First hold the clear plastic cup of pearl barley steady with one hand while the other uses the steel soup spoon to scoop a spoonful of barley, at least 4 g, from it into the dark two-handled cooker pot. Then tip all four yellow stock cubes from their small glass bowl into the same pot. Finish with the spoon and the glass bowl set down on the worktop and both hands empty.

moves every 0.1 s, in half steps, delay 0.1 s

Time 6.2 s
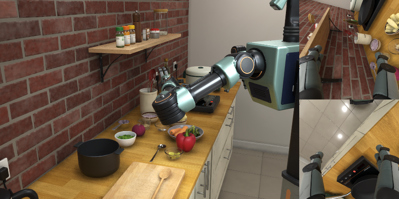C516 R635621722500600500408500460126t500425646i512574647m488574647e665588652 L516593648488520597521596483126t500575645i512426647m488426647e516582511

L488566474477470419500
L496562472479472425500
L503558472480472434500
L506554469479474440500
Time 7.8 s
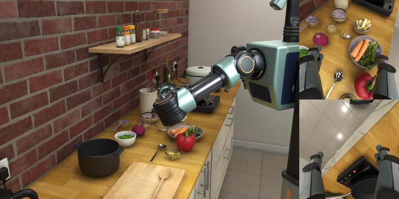C516 R635621721500600500408500460126t500425646i512574647m488574647e665588652 L520627631501571571600493505126t500575645i512426647m488426647e517582510

hold
hold
L502496496
hold
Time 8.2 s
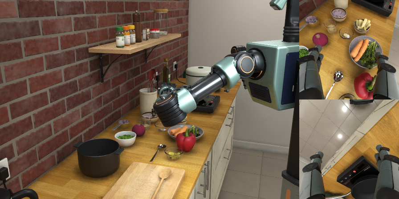C516 R635621721500600500408500460126t500425646i512574647m488574647e665588652 L520627631501571571600493505126t500575645i512426647m488426647e517583510

R501498497498502501500t500505500i500495500m500495500 L497498502t500495500i500505500m500505500
R488498493494508506500t500512500i500488500m500488500 L480504521501502504500t500488500i500512500m500512500
R477498491489514509500t500511500i500489500m500489500 L463512539500506507500t500488500i500512500m500512500
R469500489486518512500t500510499i500490499m500490499 L455516554497508507500t500490500i500511500m500511500
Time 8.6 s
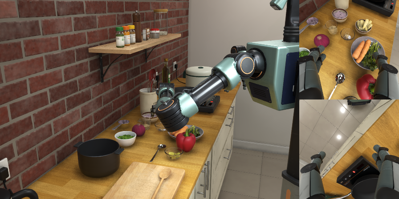C516 R633621721498600497407497464114t500434646i512565647m488565647e665587652 L517628634501571571600495504115t500567646i512435647m488435647e519588512

R462500487483522514500t500507499i500490499m500490499 L447520569496510508500t500493500i500511500m500511500
R458500484481526518500t500506500i500490500m500490500 L443522581496512508500t500495500i500510500m500510500
R459498482479528519500t500506500i500495500m500495500 L444524585495512511500t500495500i500504500m500504500
R460496479478528517500t500503500i500499500m500499500 L443524588493512512500t500494500i500504500m500504500
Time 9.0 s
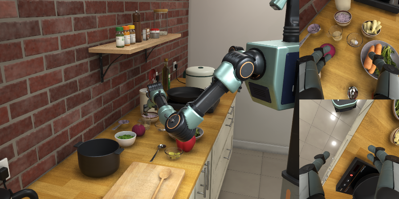C516 R624621718486598486403483481093t500443646i512553647m488553647e664582654 L505633649503573569600499496093t500557646i512447647m488447647e529608532

R458494477478526517500t500506501i500491500m500491500 L444524585492512510500t500500501i500504500m500504500
R457494478479526516500t500499500i500499500m500499500 L446524584492512510500t500487501i500515500m500515500
R460494479479524516500t500504500i500496500m500496500 L451526578492510510500t500497499i500501500m500501500
R465496480481522515500t500501499i500503500m500503500 L457526572493510512500t500495499i500502500m500502500
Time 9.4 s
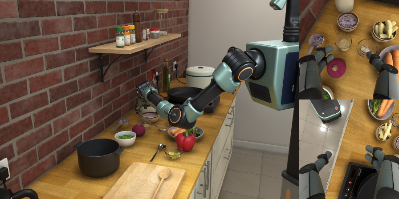C516 R614621713471592475404471504085t500446646i512549647m488549647e663579656 L494639668506577564599505486076t500549647i512456647m488456647e533609561

R466496482481522515500 L470520549496506508500t500503499i500494500m500494500
R462496479479524516500
R458494477478526517500
R457494476478526517500 L497496492
